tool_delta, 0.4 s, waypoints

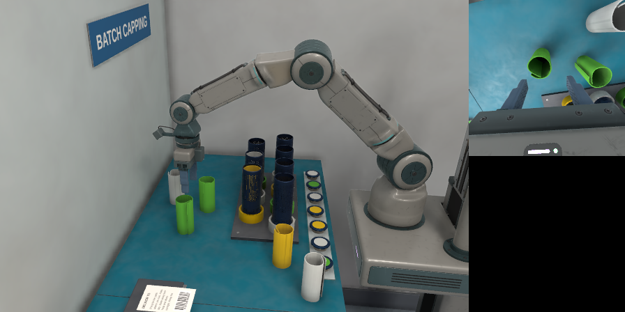R -128 594 1069, 0 100 0, 20 0 98, 67. Base. Camera 756, 0 43 90, 100 0 0

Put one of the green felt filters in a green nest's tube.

R512487516500500500500 B500500500
